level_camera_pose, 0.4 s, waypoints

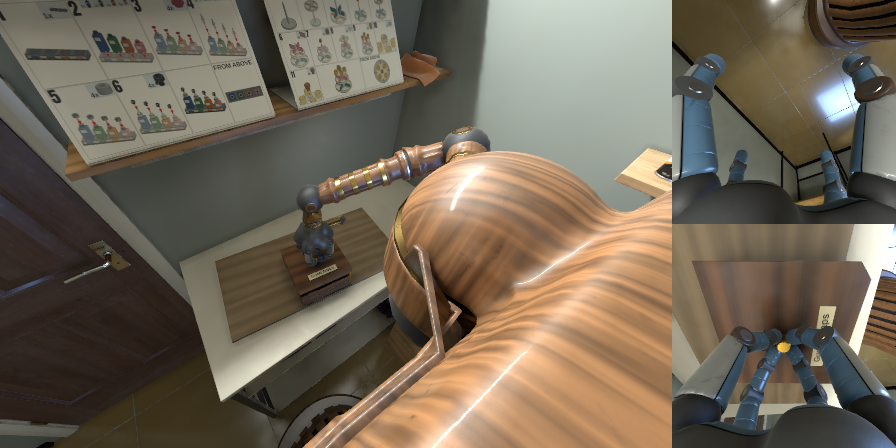R -73 737 518, 0 100 -1, -30 -1 -95, 16, tips 0 -18 180, 18 0 178, 0 18 180, -19 0 179. L -457 591 -491, 0 100 0, 68 0 73, 195, tips 0 110 179, 110 0 179, 0 -110 179, -110 0 179. Base. Head -47 47. Camera 855, 0 73 68, 100 0 0
R482684379500600499470499405016t500500500i500500500m500500500r500500500 L386648127500600500568500573195t500500500i500500500m500500500r500500500 B500500500 E500500

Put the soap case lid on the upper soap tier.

R482686379500600500470500405002t500512494i487499493m499482491r516499491
